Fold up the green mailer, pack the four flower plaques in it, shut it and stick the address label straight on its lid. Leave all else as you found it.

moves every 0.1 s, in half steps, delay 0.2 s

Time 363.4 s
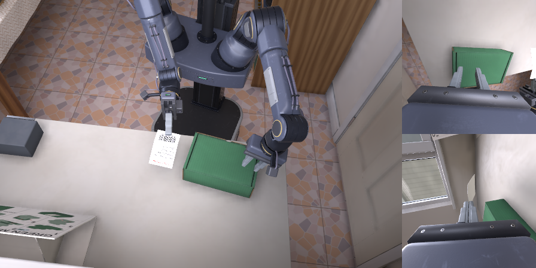C555 R496717399502517402504598517000e470637484 L552717373475597507407474526030e558641445

R631514499500504500500
R626522505
R614522511
R570514510498502499500
R526504505
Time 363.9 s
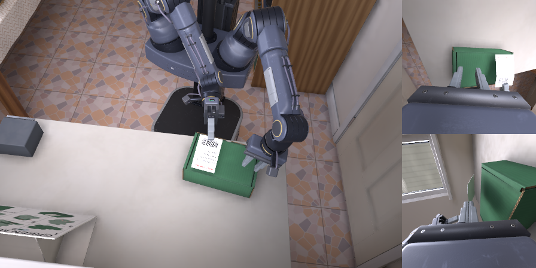C555 R529721399499517402504598517000e493646482 L552717373475597507407474526030e558641445

hold
hold
hold
hold
R498498503
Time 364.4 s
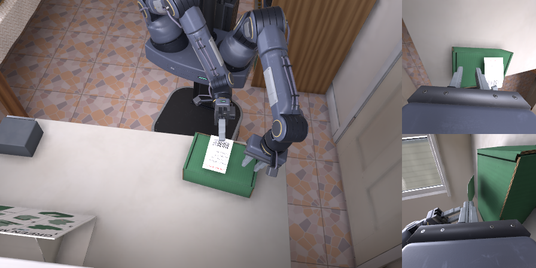C555 R533722399498517401505598517000e496648482 L552717373475597507407474526030e558641445

R495498504
hold
hold
hold
R500508503 L468508513497500490495
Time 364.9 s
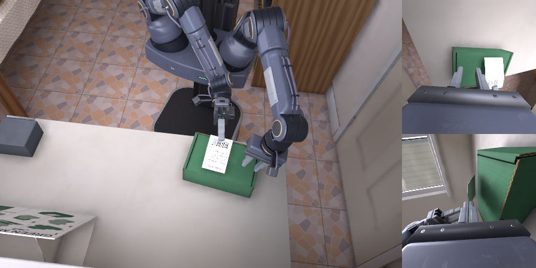C555 R532722399498517401505598517000e496647482 L552717373475597507407474526030e558641445

R500520503503498500500 L435518523494500481500
R499526504 L412522531494502475500
R500524507 L417522530494500475500e420490530
R501524508 L420522530494500475500
R501524508 L427526527494500478500
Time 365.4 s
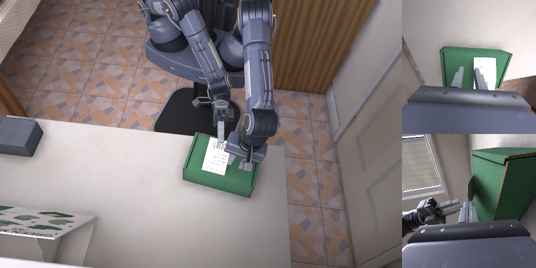C555 R532727400499518402505598518000e497650480 L537721378490599503404489527025e544637451

R501526508 L450548520495500486500
R501524508 L482568511
L501556506
R499504504500500500514 L499530504
L498510503
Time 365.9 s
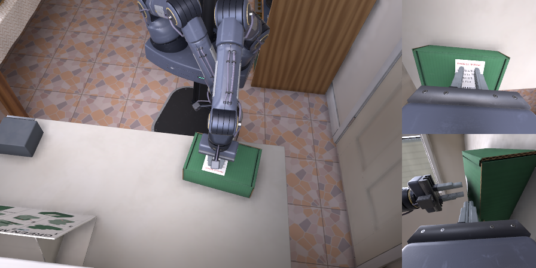C555 R533733401499518402505598518000e499654479 L528734382500600501404500527025e534640452

L499510502
R499494502
R500492503
R499490504
R501490508
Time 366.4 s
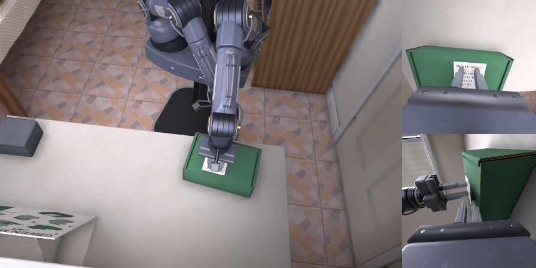C555 R533732401499518402505598518014e499654479 L527735382500600500404500527025e533641452

R500488520503500500500
R501492536507500498500e498474516 L500506503
R496490549510500497500
R491486558510500497500 L501504506
R481482568507500498500 L506496519
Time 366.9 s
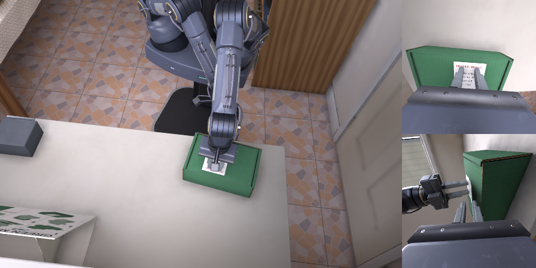C555 R533730408499522403506597522014e498649482 L527735382500600500404500527025e534641452

R471480576504500498540 L511486536
R459474562506500499540 L513486550
R451472538507502498540 L511494548
R445472526508502496540 L508504533
R446472525510500497540 L503510512
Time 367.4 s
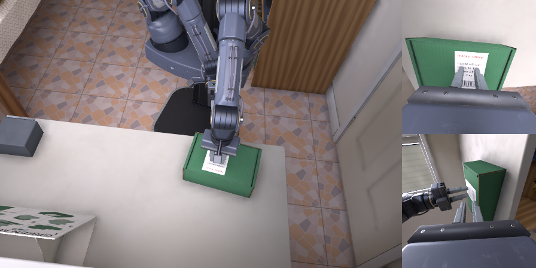C555 R524724423500528404508596528018e491638488 L530734390500600500404500527025e535634457

R448472523508500499528 L500510503
R446472525508500499500 L499508504
R446472525507500498500 L504496518e494494511
R452474524507500498500 L509486534
R470484517 L511486546
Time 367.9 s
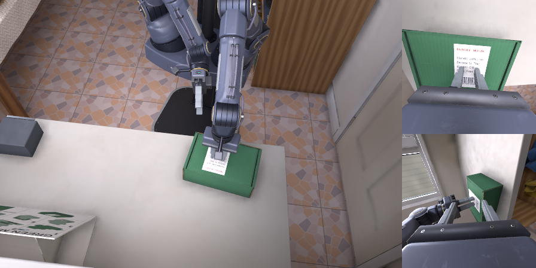C555 R511717429501535407510593535060e476627496 L531736393500600500404500527025e535634458

R488492509503500500500 L512494547
L509506532
L504510511
L500512503
L502504501500500500540
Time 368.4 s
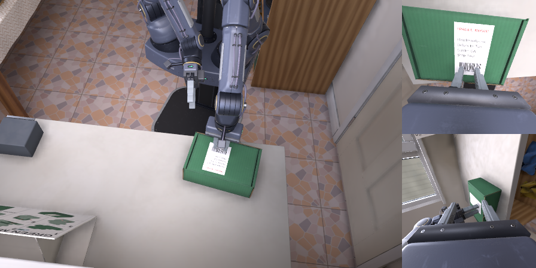C555 R507716431501538407510592538060e471625500 L533735401500600500404500527025e537629464

L512468501500500500540
L526430499501500498540
L544412498498500499540
L560420500500500500540
L576432502500500500529
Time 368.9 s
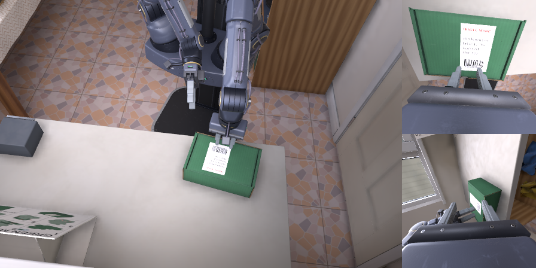C555 R507716431501538407510592538060e472625500 L538725401500600500404500527051e542625468

L584438501
R499498502 L589438502e544482518
L583442503
L552464504
hold
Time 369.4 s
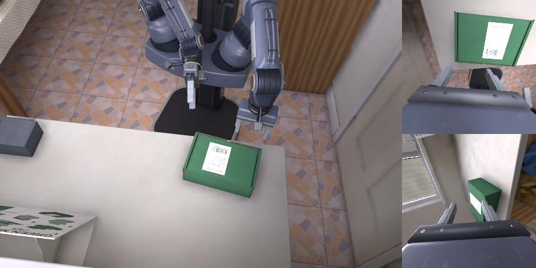C555 R507715431501538407510592538060e471625500 L559708400500600500404500527080e554619473

hold
hold
hold
hold
R500500503
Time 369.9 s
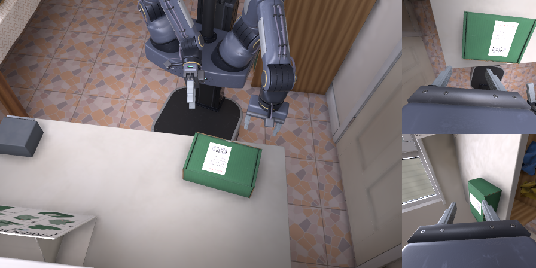C555 R507715431501538407510592538060e471625500 L561707401500600500404500528080e556619473

hold
hold
R500498503
hold
hold
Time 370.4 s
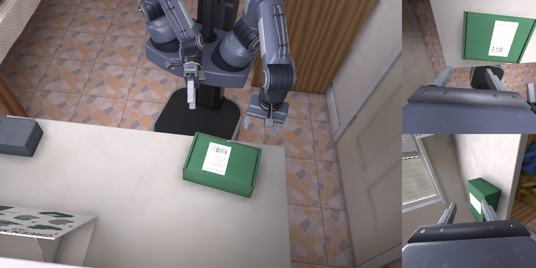C555 R507716431501538407510592538060e472625499 L561707401500600500404500527080e556619473

hold
hold
hold
hold
hold
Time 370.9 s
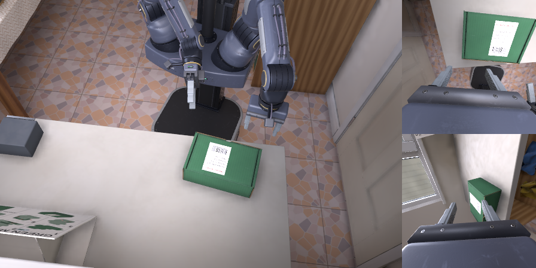C555 R507716431501538407510592538060e472625499 L561707401500600500404500527080e556619473

done
